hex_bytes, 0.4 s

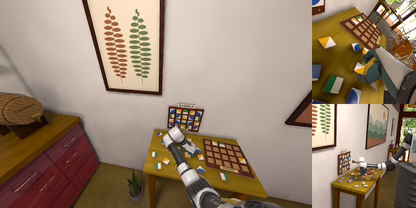R 230 694 464, 0 100 0, 98 0 -18, 45, tips 15 17 124, 24 77 125, 6 77 125, -10 40 66, -22 39 59. Base. Camera 730, 0 52 86, 100 0 0

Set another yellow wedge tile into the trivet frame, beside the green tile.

8038068E7800800800A548028587FA8007C07FA8007C57FA800800800800800800800800800
